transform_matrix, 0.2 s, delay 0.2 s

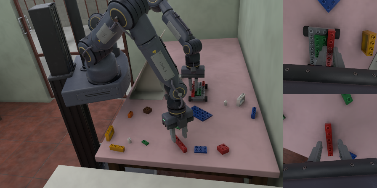R 332 -442 783, 0 0 -100, 96 28 0, 38. L 487 -113 797, -1 0 -100, -94 33 1, 14. Base. Camera 198 -1153 1417, 2 87 -50, 99 -10 -14
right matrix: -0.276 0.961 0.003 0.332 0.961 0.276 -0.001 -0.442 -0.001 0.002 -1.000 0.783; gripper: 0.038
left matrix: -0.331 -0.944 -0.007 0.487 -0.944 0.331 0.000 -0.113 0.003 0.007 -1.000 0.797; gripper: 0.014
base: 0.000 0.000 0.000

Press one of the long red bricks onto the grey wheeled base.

right matrix: -0.267 0.964 0.001 0.332 0.964 0.267 0.000 -0.444 0.000 0.001 -1.000 0.765
left matrix: -0.330 -0.944 -0.003 0.487 -0.944 0.330 0.000 -0.113 0.001 0.003 -1.000 0.797; gripper: 0.000
